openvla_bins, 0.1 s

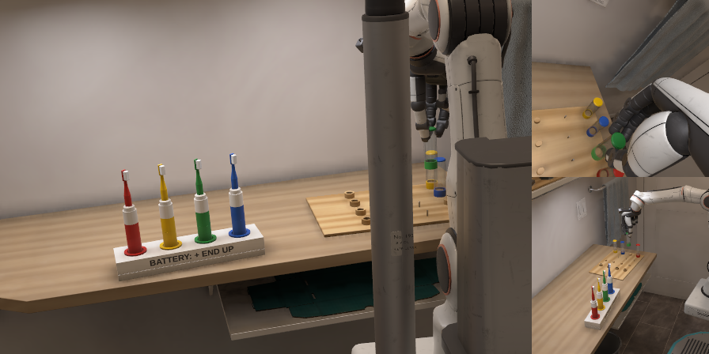R 360 -104 1650, 9 95 31, 60 -30 74, 20, tips 22 45 176, 34 87 178, 9 86 178, -14 59 81, -31 59 73. Camera 639, -8 -95 -31

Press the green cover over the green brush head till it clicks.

112 123 120 127 119 125 9 128 128 128 128 128 128 128 128 128 128 128 128 128 128 127
